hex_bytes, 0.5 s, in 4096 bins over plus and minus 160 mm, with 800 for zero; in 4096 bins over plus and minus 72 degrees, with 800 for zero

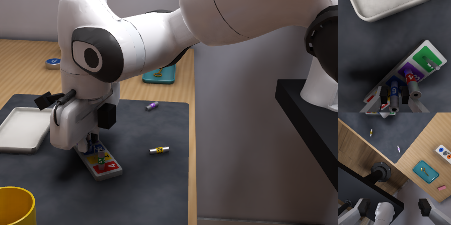R 59 179 1028, -4 98 -21, -58 15 80, 80. L -140 449 731, -1 100 -1, 34 1 94, 22. Camera 485, 2 46 89, 100 -4 0

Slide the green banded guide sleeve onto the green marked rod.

8008008008008008000006BE6DB59D7F57F5801BA8
